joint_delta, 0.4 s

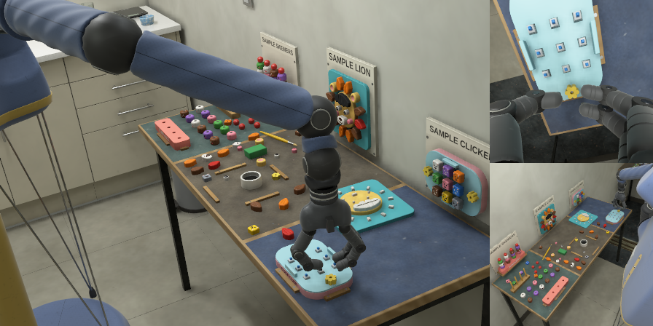R joints 84 98 -117 61 -60 16 94, 264 -1107 864, 0 0 -100, 80 -60 0, 25, tips 0 -25 159, 15 22 159, -15 23 161. Torso joints 823. Base. Camera -620 -1880 1735, 59 67 -45, 71 -70 -11

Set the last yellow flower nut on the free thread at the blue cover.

R491519559630475428390501t500500500i500499500m500500500 B500500500
